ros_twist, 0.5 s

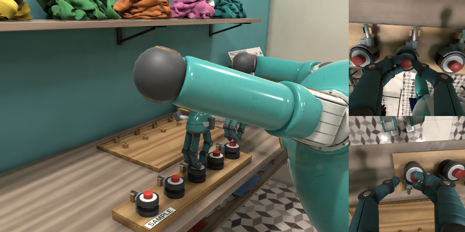R 330 -52 89, 2 6 -100, 17 98 6, 24, tips 0 -23 145, 12 18 144, -12 18 144. L 366 162 81, 1 4 -100, -17 -99 -4, 15, tips 0 19 146, 12 -14 146, -12 -13 146. Base. Camera 33 912 468, 46 -84 -30, -88 -48 1

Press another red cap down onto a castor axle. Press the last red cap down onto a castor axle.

right_twist: {linear: {x: 0.001, y: 0.000, z: 0.026}, angular: {x: 0.00, y: 0.00, z: 0.00}}
right_gripper: {position: 0.031}
right_thumb: {thumb_x: 0.000, thumb_y: 0.000, thumb_z: 0.000}
right_index: {index_x: 0.000, index_y: 0.009, index_z: 0.006}
right_middle: {middle_x: 0.000, middle_y: 0.009, middle_z: 0.004}
left_twist: {linear: {x: 0.000, y: 0.000, z: 0.000}, angular: {x: 0.00, y: 0.00, z: 0.00}}
left_gripper: {position: 0.000}
left_thumb: {thumb_x: 0.000, thumb_y: 0.000, thumb_z: 0.000}
left_index: {index_x: 0.000, index_y: 0.000, index_z: 0.000}
left_middle: {middle_x: 0.000, middle_y: 0.000, middle_z: 0.000}
cmd_vel: {linear: {x: 0.000, y: 0.000}, angular: {z: 0.000}}
